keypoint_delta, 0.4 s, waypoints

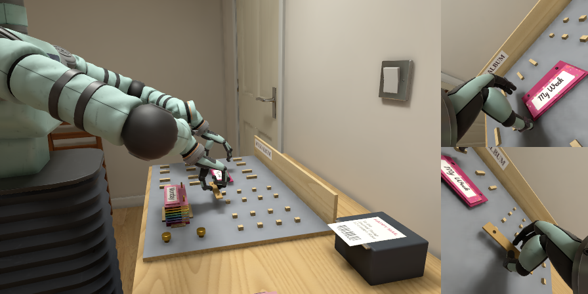R -27 343 781, 3 100 -4, 98 -3 19, 6, tips 15 25 91, 15 51 92, 5 36 57. L -24 329 1025, 0 100 0, -98 0 -19, 67, tips 13 1 104, 18 -79 105, 3 -79 106. Base. Camera 392, -1 27 96, 100 4 0

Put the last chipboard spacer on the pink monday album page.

R476463415500499509487500506t500506498i501494497m500501496 L500500499505499501496499499t500500500i500500500m500500500 B500500500
